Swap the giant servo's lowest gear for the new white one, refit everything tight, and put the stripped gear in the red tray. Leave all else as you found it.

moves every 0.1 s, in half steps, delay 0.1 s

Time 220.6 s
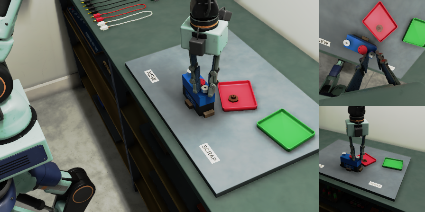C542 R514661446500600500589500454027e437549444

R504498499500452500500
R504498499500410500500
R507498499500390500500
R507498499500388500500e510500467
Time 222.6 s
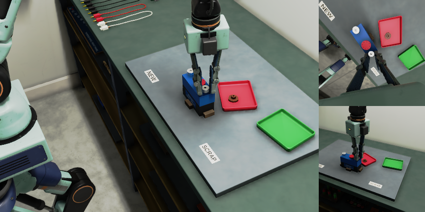C542 R515660445500600500600500498020e438549439

R496502501500570500500
R499502501501538501510
R499502501501516501506
R500500500500504500500
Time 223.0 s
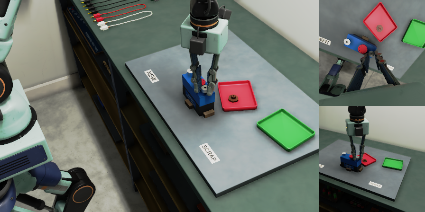C542 R514661446500600500589500454024e437549443

hold
R501500499500492500500
R503500500500452500500
R506500500500410500500
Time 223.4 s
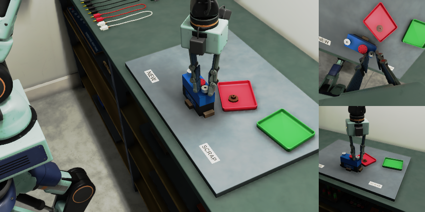C542 R514661446500600500592500460026e437549443

R507500499500390500500
R507500499500388500500
R507500501500386500500
R506500503500388500500
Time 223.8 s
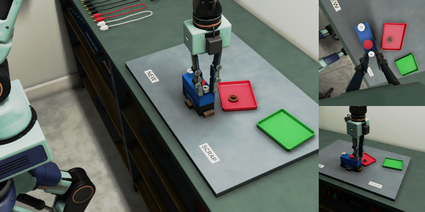C542 R516661446500600500592500539026e439549438

R504500504501386499500
R503500506501394499490
R501500504500436500500
R500500503500476500500
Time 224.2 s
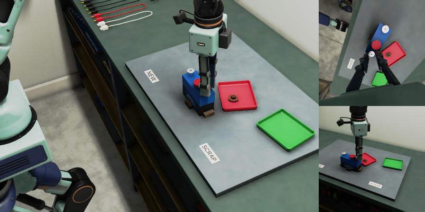C542 R517660447500600500537500593023e440549434

R500500500
hold
R500500500500500500494
R500500500500508500500
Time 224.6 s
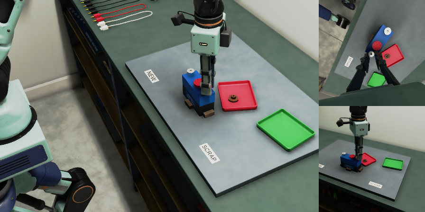C542 R517661447500600500533500594020e440549433

R500500497500546500500e499498501
R497500494500586500500
R496500496500604500500
R496500496499608501500
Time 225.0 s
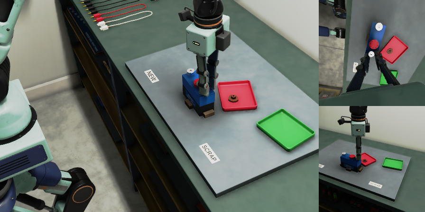C542 R516661446500600500569500572020e440549434

R494500497499608501500
R493500499500606500500
R493502499500606500500
R493502501499600501500
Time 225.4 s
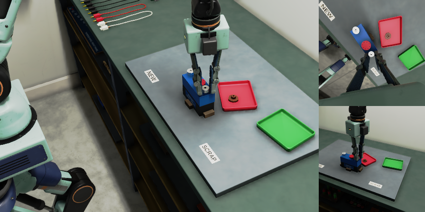C542 R515661446500600500600500498020e438549439

R496500501499572501500
R497500500500538500510
R500500500501516501506
R500500500
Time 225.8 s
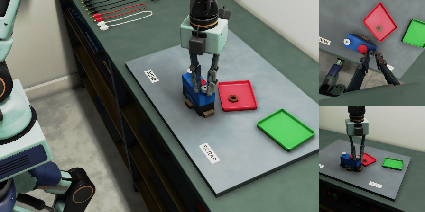C542 R514661446500600500589500454026e437549443

R500502500500500500500
hold
hold
hold
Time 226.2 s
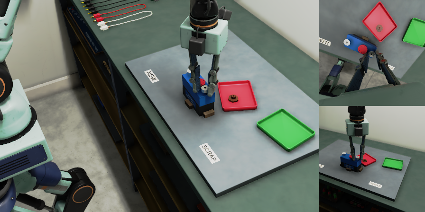C542 R514661446500600500589500454026e437549443

R504498499500452500500
R507498499500404500500
R507500499500386500500
R507500501500388500500
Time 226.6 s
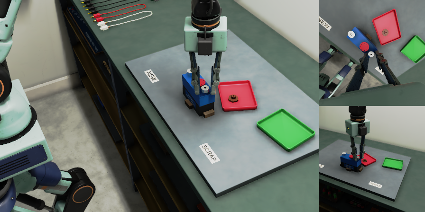C542 R515661445500600500600500497026e438549441

R506500503500386500500
R506500503500386500500
R506500506501386499500
R504500504500396500490
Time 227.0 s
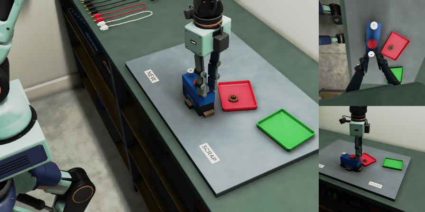C542 R516661446500600500568500574026e440549436

R503500503500434500500
R500500503500474500500
hold
R500500500500508500500
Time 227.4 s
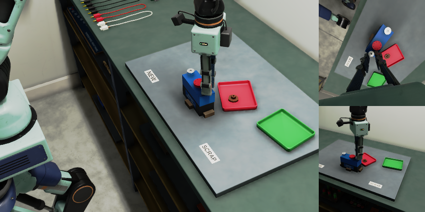C542 R517661447500600500533500595020e441549434

R497500497500546500494
R496500496500586500500
R496500496500604500500e494498511
R494500497500608500500
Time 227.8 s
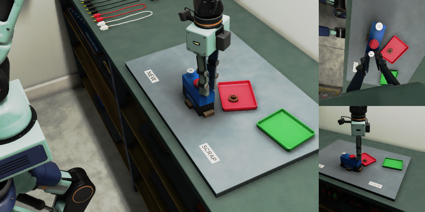C542 R516661446500600500570500572020e440549435

R494500497500608500500
R494500500500606500500
R493500501500606500500
R494500503500600500500
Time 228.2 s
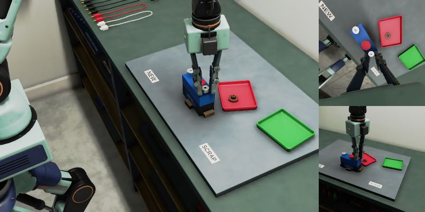C542 R515661445500600500600500499020e438549439

R496500501500574500500
R499500501500540500510
R499500501500516500506
hold
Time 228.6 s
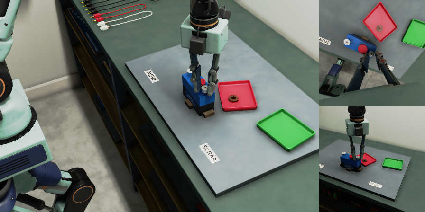C542 R514661446500600500589500454028e437549443

hold
R501500499500490500500
R504500499500452500500
R506500497500410500500
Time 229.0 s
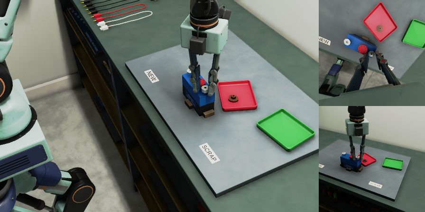C542 R514661446500600500592500460026e437549443

R507500499500388500500
R507500501500388500500
R506500503500386500500
R506500503500386500500
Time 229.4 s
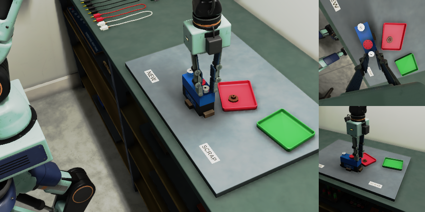C542 R516661446500600500592500539026e439549438

R504500504500386500500
R503500506500394500490
R501500504500432500500
hold
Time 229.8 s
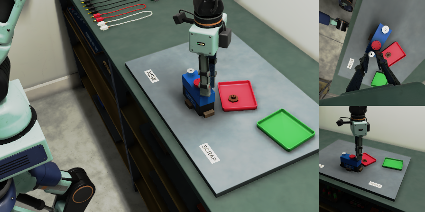C542 R517661447500600500537500593022e440549434

hold
R500500500501508501500
R500502497501544501494
R497502494500586500500
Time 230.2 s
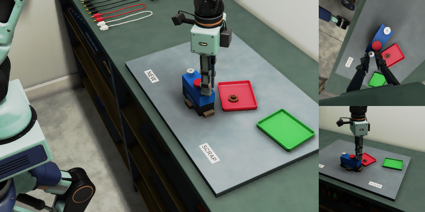C542 R517661447499600500539500592020e441549433

R496502496499604499500
R496502496500608500500
R494502497500608500500
R493502499500610500500
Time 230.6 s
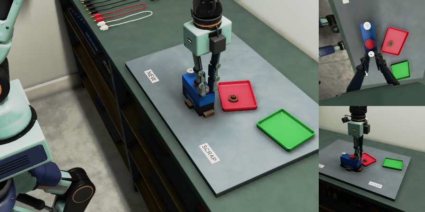C542 R516661446500600501592500538020e439549437

R494502500499606501500e493500516
R493502501499600501500
R496502501500574500500
R497502500500540500510
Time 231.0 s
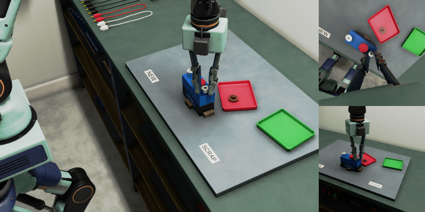C542 R514661446500600500594500465020e438549441

R499502501500516500506
hold
R500498500
R501498499500492500500
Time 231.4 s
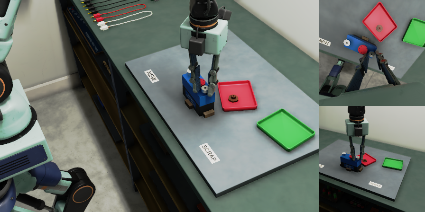C542 R514661446500600500589500454026e437549442

R504500499500452500500
R506500500500410500500
R507500499500390500500
R506500500500386500500
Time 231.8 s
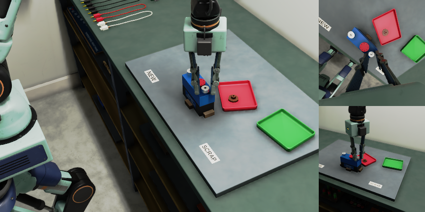C542 R515661446500600500600500497026e438549440

R507500501500386500500
R506500503500386500500
R504500504500386500500
R504500504500396500490
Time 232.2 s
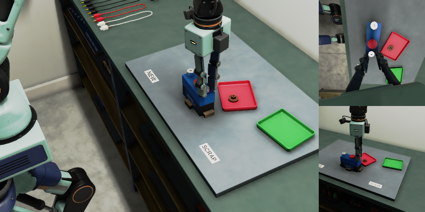C542 R516661446500600500567500574026e440549436

R503500503500434500500
hold
hold
R499500499500508500500
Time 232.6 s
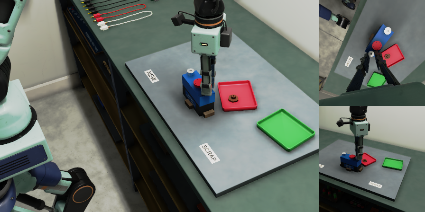C542 R517661447500600500533500594020e441549433

R497500497500546500494
R496500496500586500500
R496500496500602500500
R494500497500606500500
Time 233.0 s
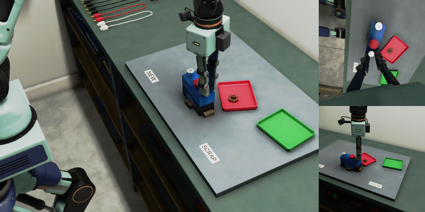C542 R516661446500600500570500571020e440549435

R493502499500606500500
R493502499500608500500
R493502501500606500500
R493502501499600501500
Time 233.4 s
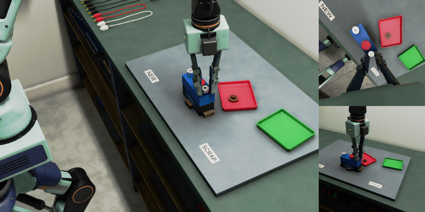C542 R515661445500600500600500500020e438549440

R496502501500574500500
R499500501500540500510
R499500501500516500506
hold
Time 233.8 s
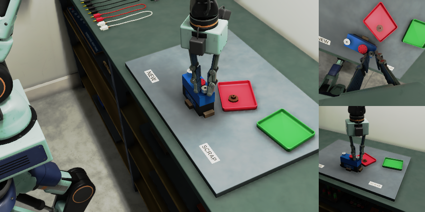C542 R514661446500600500589500455026e437549443

R501500499500500500500
hold
hold
hold
R503500500500452500500
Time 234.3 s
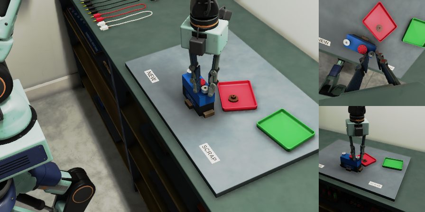C542 R514661446500600500589500454026e437549443

R506500500500406500500e508498472
R507500499500390500500
R507500499500386500500
R506500503500388500500
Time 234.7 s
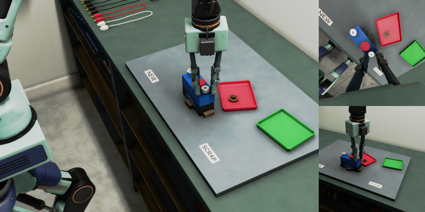C542 R515661446500600500600500509026e439549439

R506498503500386500500
R504498504500386500500
R503500506500396500490
R501500504500434500500
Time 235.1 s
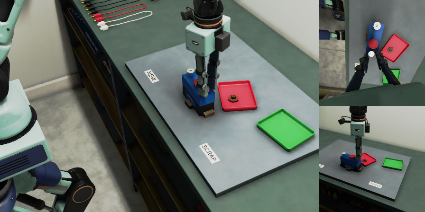C542 R516661446500600500559500581026e440549434

R501500501500476500500
hold
R500500500500508500500
R500500497500546500494
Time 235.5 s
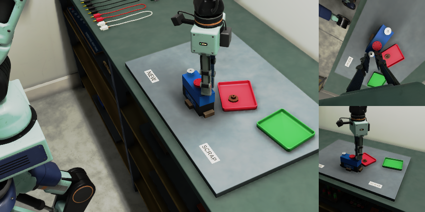C542 R517661447500600500533501594020e441549433

R497500494501584499500
R496500496500604500500
R496500496500608500500
R494502497500606500500
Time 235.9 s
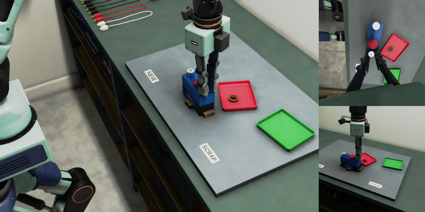C542 R516661446500600500577500564020e440549436

R493502499500608500500
R494502500500608500500
R493502501500604500500
R496502501500572500500
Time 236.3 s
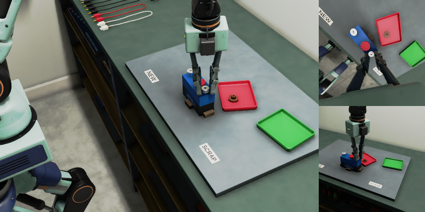C542 R515661446500600500599500489020e438549441

R497500500500538500510
R499500501499516501506
hold
R501500499500500500500
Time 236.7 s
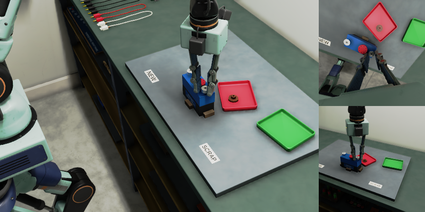C542 R514661446500600500589500454026e437549443

R501500499500492500500
R503500500500452500500
R504502499500410500500
R507500499501390499500
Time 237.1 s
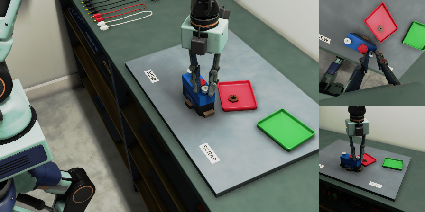C542 R514661446500600500594500467026e438549442

R507500499501388499500
R506500503500384500500
R506500503500386500500
R506500506500386500500e508502472
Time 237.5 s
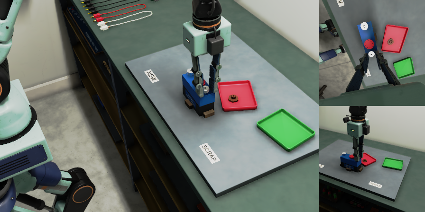C542 R516661446500600500587500549026e439549437

R504498504500394500490
R503498503500434500500
R500500503500478500500
hold
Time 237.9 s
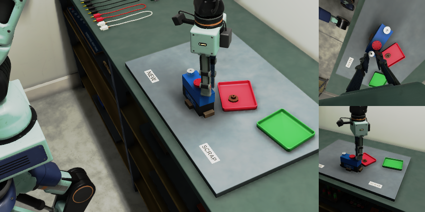C542 R517661447500600500534500594020e441549433

hold
R500502500500502500495
R499502499500508500500
R497502497500544500500
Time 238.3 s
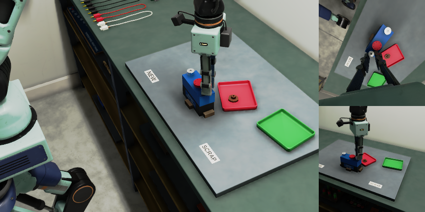C542 R517661447500600500533500594020e441549433

R496502496500584500500
R496502496500604500500
R494502497500608500500
R493502499500608500500
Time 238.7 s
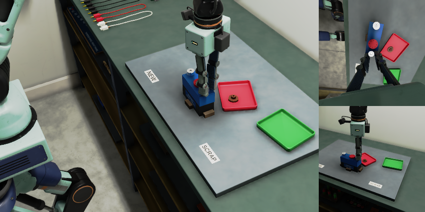C542 R516661446500600500576500565020e440549436

R493502499500610500500
R493502501500610500500
R493502501500604500500
R496502501500574500500
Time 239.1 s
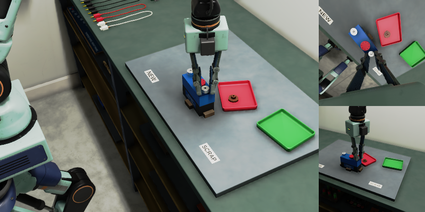C542 R515661445500600500599500490020e438549440

R497502503500540500510
R499502501500516500506
hold
hold
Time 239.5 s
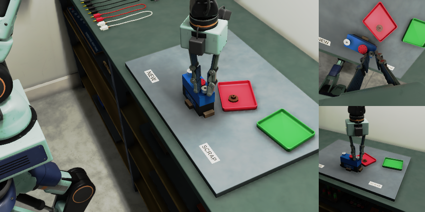C542 R514661446500600500589500454026e437549443

R501500499500492500500
R504500499500452500500
R507500499500410500500
R507498499500392500500
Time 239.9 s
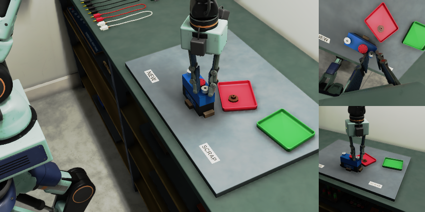C542 R514661446500600500595500468026e437549442

R506498500500386500500
R506500503500388500500
R507500504500386500500
R506500506500386500500
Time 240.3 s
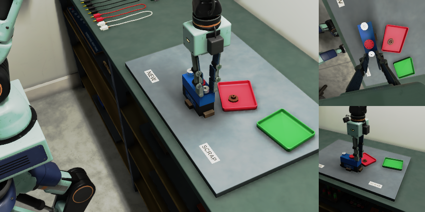C542 R516661446500600500588500548026e439549437

R504500504500396500490
R500500503500434500500
R499500501500476500500
hold
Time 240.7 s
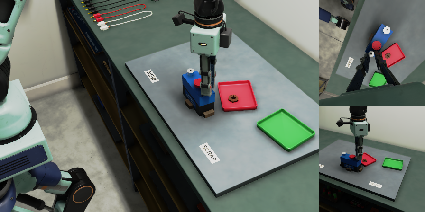C542 R517661447500600500534500594020e441549434

R499500499500508500500
R497502497500546500494e500500500
R496502496500586500500
R496502496501604501500
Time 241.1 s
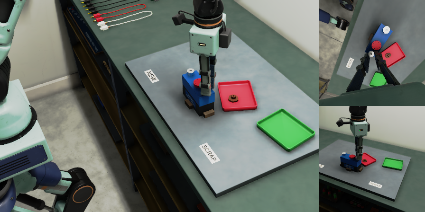C542 R517661446500600500546500589020e440549434

R494502497501608501500
R493502499500606500500
R493502499499608501500
R493502501499606501500
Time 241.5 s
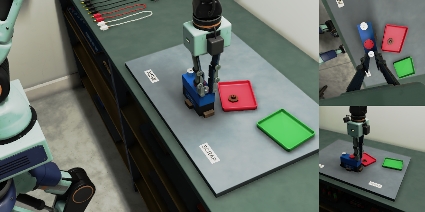C542 R515661446500600500596500529020e439549438

R493502501500600500500
R496502501500572500500
R499502501500540500510
R499502501500516500506
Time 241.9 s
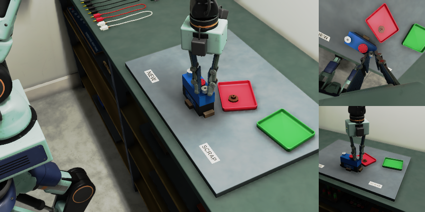C542 R514661446500600500592500460020e437549442

hold
hold
hold
hold
R504498499500452500500
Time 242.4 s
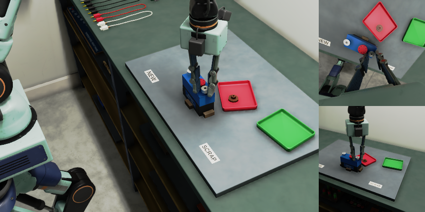C542 R514661446500600500589500454026e437549443

R507498499500406500500
R507500499500390500500
R506500500500384500500
R506500503500386500500
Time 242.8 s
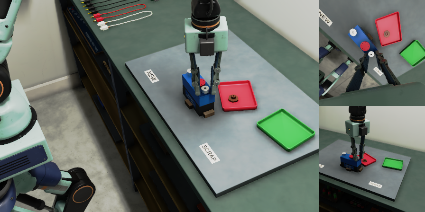C542 R515661446500600500600500508026e438549439

R507500504500386500500
R506500506500388500500
R504500504500394500490
R501500501500436500500
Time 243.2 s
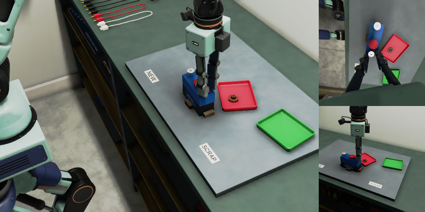C542 R516661446500600500559500581026e440549435

R500500500500478500500
hold
R500500500500500500500
R500500500500500500494
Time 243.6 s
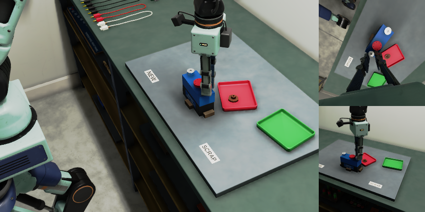C542 R517661447500600500533500594020e441549433

R499500499500508500500
R497500497500546500500
R496500496500586500500
R496500496500602500500
